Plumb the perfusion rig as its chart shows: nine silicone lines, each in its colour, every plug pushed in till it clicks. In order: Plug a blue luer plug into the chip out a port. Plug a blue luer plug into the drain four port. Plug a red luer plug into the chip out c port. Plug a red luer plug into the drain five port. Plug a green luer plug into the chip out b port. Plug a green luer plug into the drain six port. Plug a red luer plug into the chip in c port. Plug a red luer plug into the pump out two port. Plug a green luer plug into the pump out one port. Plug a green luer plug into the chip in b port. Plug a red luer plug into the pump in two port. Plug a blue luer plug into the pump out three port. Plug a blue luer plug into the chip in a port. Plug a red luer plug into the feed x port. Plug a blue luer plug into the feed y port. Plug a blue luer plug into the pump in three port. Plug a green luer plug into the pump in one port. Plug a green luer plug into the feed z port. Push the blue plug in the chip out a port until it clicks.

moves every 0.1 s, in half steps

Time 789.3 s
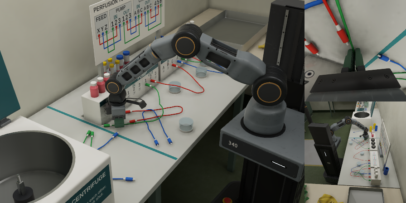C531 R462723571500600500513500401006e527622552

hold
hold
hold
hold
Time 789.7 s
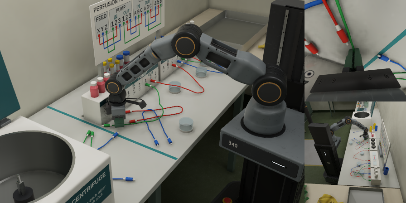C531 R462723571500600500513500401002e527622552

hold
hold
R514488495500496500500
R527474488500490500500
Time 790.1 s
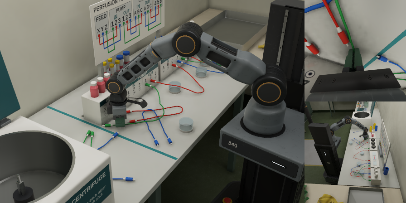C531 R464722571500600500515500401002e527621552

R543468480500480502500
R554476471500472500500
R562488468500466498500
R564498466500464498500
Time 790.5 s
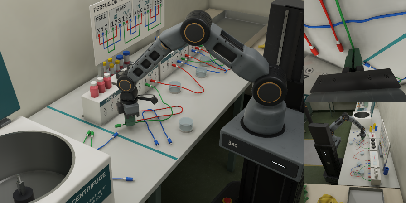C531 R475718565500600500535500406002e534609549

R562510468500466500500
R558516471500470500500
R547522477500478500500
R531524484500488500513
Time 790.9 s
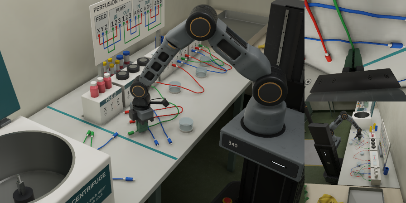C531 R486721559500600500552500415002e537604547

R514516491
hold
hold
hold
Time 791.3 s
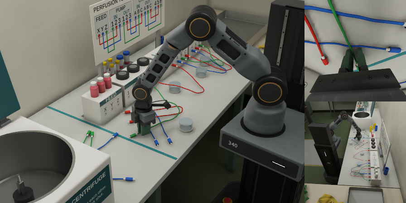C531 R487723558500600500553500415015e537604546

hold
R500496502
R500480500
R500462500500500500511
